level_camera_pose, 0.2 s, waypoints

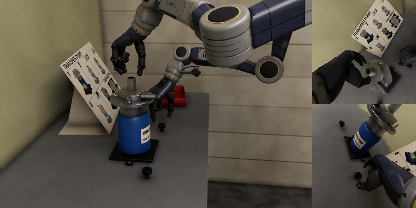R 10 476 1080, 0 100 0, -81 0 -59, 35, tips 15 12 125, 15 82 126, 6 43 74, -10 40 66, -22 39 59. L -82 263 945, 1 100 -2, 86 -2 -51, 45, tips 15 -16 124, 24 -77 125, 6 -77 125, -10 -40 66, -21 -39 60. Base. Camera 538, -1 37 93, 100 2 0
R503619520500600500419500441035t500500500i500500500m500500500r500500500l500500500 L480566486501600498586498449045t500500500i500500500m500500500r500500500l500500500 B500500500

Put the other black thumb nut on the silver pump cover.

R503619520500600499419500441036m500500499r500500499 L480566486501600498586498449050t500507501i498490501m499512493r500500499
